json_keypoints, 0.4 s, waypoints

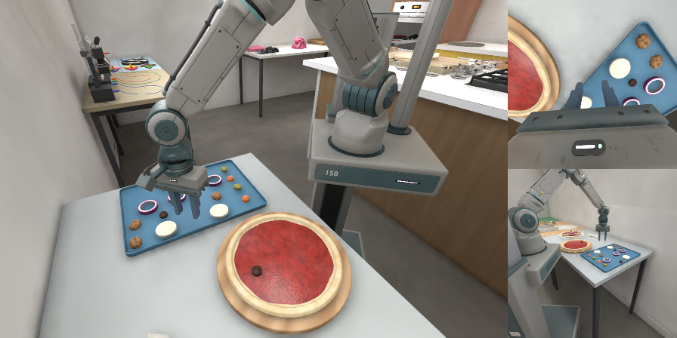R 400 -408 887, 1 0 -100, -7 -100 0, 36. Base. Camera 771 -159 1285, -81 -19 -56, -22 98 -1
{"arm": {"points": [398.9, -407.6, 1006.5, 401.4, -380.1, 886.5, 397.7, -435.7, 886.6]}, "base": [0.0, 0.0, 0.000]}

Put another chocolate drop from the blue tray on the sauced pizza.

{"arm": {"points": [359.7, -495.1, 989.0, 362.1, -467.8, 868.9, 358.4, -523.4, 869.1]}, "base": [-0.1, 0.0, 0.000]}
